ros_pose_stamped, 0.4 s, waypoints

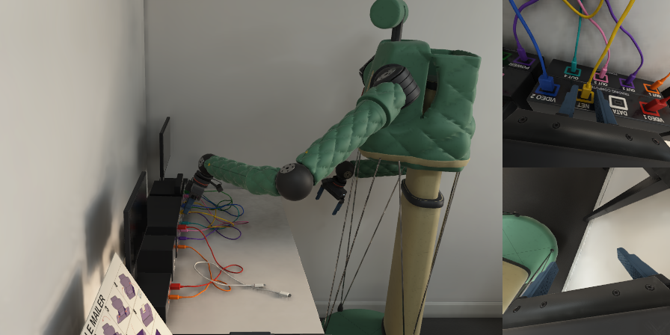R 247 -225 -5, 33 -15 -93, 68 -65 34, 110. L 831 237 112, 42 7 -90, -17 99 0, 31. Base. Camera 413 2043 889, 9 -95 -31, -99 -11 4
right_pose: {position: {x: 0.2466, y: -0.2249, z: -0.0048}, orientation: {x: 0.900, y: 0.395, z: 0.121, w: 0.138}}
right_gripper: {position: 0.1100}
left_pose: {position: {x: 0.8315, y: 0.2370, z: 0.1118}, orientation: {x: -0.082, y: 0.972, z: 0.019, w: 0.218}}
left_gripper: {position: 0.0307}
base: {forward: 0.0000, left: 0.0000, turn_left: 0.000}

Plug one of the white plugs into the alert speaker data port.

right_pose: {position: {x: 0.2462, y: -0.2250, z: -0.0047}, orientation: {x: 0.900, y: 0.395, z: 0.121, w: 0.138}}
left_pose: {position: {x: 0.7858, y: 0.2498, z: 0.1640}, orientation: {x: -0.009, y: 0.976, z: 0.002, w: 0.219}}
base: {forward: -0.0001, left: 0.0001, turn_left: 0.001}
